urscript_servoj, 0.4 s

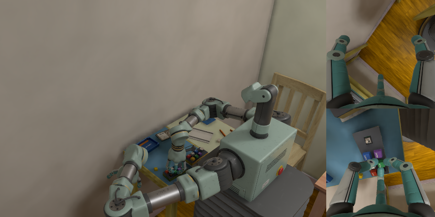R joints 77 4 -92 106 -141 111 116, 378 65 41, 3 -1 -100, -65 76 -2, 16, tips 0 -15 147, 13 8 146, -14 9 147. L joints 70 73 -74 131 -149 107 -87, 418 369 105, 30 12 -95, -32 -92 -21, 142, tips 0 82 147, 71 -41 147, -71 -41 147. Torso joints 345. Base. Camera -406 955 1211, 58 -59 -56, -70 -72 2
servoj([1.3429, 0.0733, -1.6091, 1.8530, -2.4692, 1.9432, 2.0192]) # right
rq_move(227) # right
set_thumb([0.000, -0.015, 0.147]) # right
set_index([0.013, 0.008, 0.146]) # right
set_middle([-0.014, 0.009, 0.147]) # right
servoj([1.2168, 1.2713, -1.2890, 2.2910, -2.5986, 1.8598, -1.5143]) # left
rq_move(0) # left
set_thumb([0.000, 0.082, 0.147]) # left
set_index([0.071, -0.041, 0.147]) # left
set_middle([-0.071, -0.041, 0.147]) # left
set_torso([0.345])
set_base([0.000, 0.000, 0.0000])

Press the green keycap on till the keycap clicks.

servoj([1.3644, 0.0605, -1.5940, 1.8649, -2.4542, 1.9654, 2.0283]) # right
rq_move(200) # right
set_thumb([0.000, -0.025, 0.147]) # right
set_index([0.021, 0.013, 0.146]) # right
set_middle([-0.021, 0.013, 0.147]) # right
